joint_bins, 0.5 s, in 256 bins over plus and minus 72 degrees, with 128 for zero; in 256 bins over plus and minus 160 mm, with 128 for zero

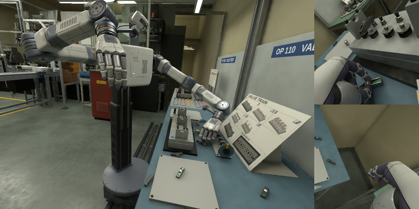R joints 95 75 -75 106 -110 84 -133, 545 -420 1207, 0 0 -100, 95 -30 0, 96, tips 15 -12 123, 21 106 124, 4 106 125, -13 107 122, -28 104 102. L joints 64 13 -74 33 119 -66 -87, 647 51 874, -4 -20 -98, -2 98 -20, 0, tips 17 -54 119, 22 -76 127, 6 -43 74, -10 -40 66, -22 -39 59. Torso joints 781. Base. Camera 939 -646 1270, -67 69 -28, 71 71 7

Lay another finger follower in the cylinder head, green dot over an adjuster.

128 128 128 128 128 128 128 255 128 128 128 128 128 128 128 128 128 128 128 128 128 128 128 134 153 119 177 127 150 167 1 128 128 128 128 128 128 128 128 128 128 128 128 128 128 128 128 128 128 128
